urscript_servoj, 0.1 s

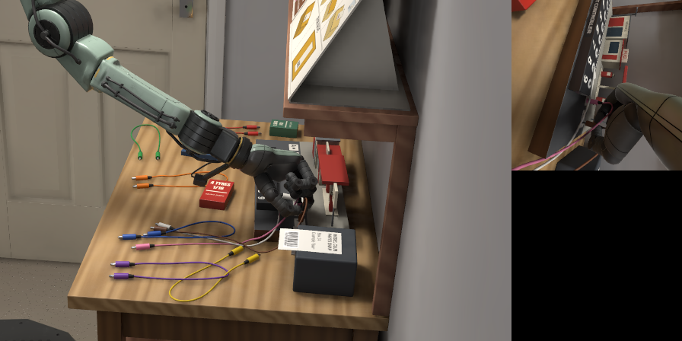R joints 27 18 50 68 -21 -143, 704 -262 60, 54 -61 -59, 75 66 0, 0, tips 22 42 129, 25 65 131, 8 53 81, -13 50 72. Torso joints 829. Camera 402 -1720 866, 12 89 -44, 99 -11 5
servoj([0.4727, 0.3224, 0.8720, 1.1857, -0.3580, -2.4996])
rq_move(255)
set_thumb([0.022, 0.042, 0.129])
set_index([0.025, 0.065, 0.131])
set_middle([0.008, 0.053, 0.081])
set_ring([-0.013, 0.050, 0.072])
set_torso([0.829])

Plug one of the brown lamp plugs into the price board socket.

servoj([0.4708, 0.3159, 0.8811, 1.1787, -0.3577, -2.4920])
set_thumb([0.023, 0.046, 0.127])
set_index([0.026, 0.061, 0.128])
set_middle([0.008, 0.054, 0.079])
set_ring([-0.013, 0.050, 0.071])
